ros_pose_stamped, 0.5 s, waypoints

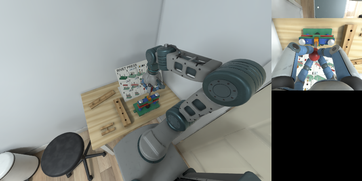R 340 -156 269, 5 -5 -100, 72 69 1, 23, tips 0 -26 156, 16 0 156, 0 17 156, -27 0 156. Base. Head -28 52. Camera 6 128 794, 55 -29 -79, -47 -88 0
pose: {position: {x: 0.3398, y: -0.1560, z: 0.2688}, orientation: {x: 0.392, y: 0.919, z: -0.011, w: 0.033}}
gripper: {position: 0.0233}
thumb: {thumb_x: 0.0000, thumb_y: -0.0256, thumb_z: 0.1562}
index: {index_x: 0.0157, index_y: 0.0000, index_z: 0.1559}
middle: {middle_x: 0.0000, middle_y: 0.0167, middle_z: 0.1562}
ring: {ring_x: -0.0274, ring_y: 0.0000, ring_z: 0.1564}
base: {forward: 0.0000, left: 0.0000, turn_left: 0.000}
head: {pan: -0.488, tilt: 0.906}

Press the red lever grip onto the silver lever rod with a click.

pose: {position: {x: 0.3398, y: -0.1562, z: 0.2561}, orientation: {x: 0.391, y: 0.920, z: -0.014, w: 0.029}}
gripper: {position: 0.0091}
thumb: {thumb_x: 0.0000, thumb_y: 0.0012, thumb_z: 0.1413}
index: {index_x: -0.0204, index_y: 0.0000, index_z: 0.1278}
middle: {middle_x: 0.0000, middle_y: -0.0203, middle_z: 0.1272}
ring: {ring_x: 0.0126, ring_y: 0.0000, ring_z: 0.1304}
base: {forward: 0.0001, left: 0.0000, turn_left: 0.000}
head: {pan: -0.486, tilt: 0.907}
